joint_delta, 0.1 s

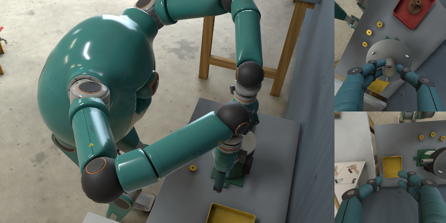R joints 113 85 -67 105 107 -101 -42, 477 -295 262, 1 -1 -100, 0 100 -1, 32, tips 0 -25 145, 12 25 146, -12 24 146. L joints 138 31 -97 82 -63 78 108, 480 -67 202, 2 1 -100, 84 54 2, 21, tips 0 20 145, 12 -17 146, -12 -20 146. Torso joints 403. Base. Camera 521 -858 1098, -22 65 -73, 94 34 1

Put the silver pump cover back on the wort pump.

R501500500500500499500501t500499500i500500501m500501500 L500499500501501500501505t500502500i500496500m500497500 B500500500
